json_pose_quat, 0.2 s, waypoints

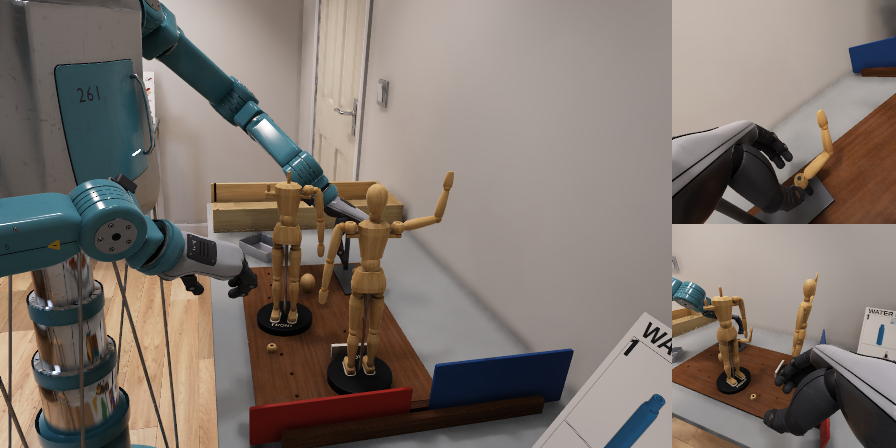R 345 -133 982, -19 54 -82, 94 34 0, 33, tips 15 23 125, 24 71 126, 6 71 125. L 508 270 868, 14 -18 -97, -95 -30 -8, 36, tips 15 -21 124, 24 -72 125, 7 -73 125. Base. Camera 585 -727 1333, -12 92 -36, 99 15 6
{"right": {"position": [0.345, -0.133, 0.982], "rotation": [0.245, -0.549, -0.780, -0.172], "gripper": 0.033, "thumb": [0.015, 0.023, 0.125], "index": [0.024, 0.071, 0.126], "middle": [0.006, 0.071, 0.125]}, "left": {"position": [0.508, 0.270, 0.868], "rotation": [0.031, 0.798, -0.591, 0.113], "gripper": 0.036, "thumb": [0.015, -0.021, 0.124], "index": [0.024, -0.072, 0.125], "middle": [0.007, -0.073, 0.125]}, "base": [0.000, 0.000, 0.000]}

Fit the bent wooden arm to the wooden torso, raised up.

{"right": {"gripper": 0.034, "thumb": [0.015, 0.022, 0.125]}, "left": {"position": [0.511, 0.266, 0.847], "rotation": [0.030, 0.798, -0.590, 0.114], "gripper": 0.030, "thumb": [0.015, -0.025, 0.124], "index": [0.024, -0.069, 0.125], "middle": [0.007, -0.069, 0.125]}}
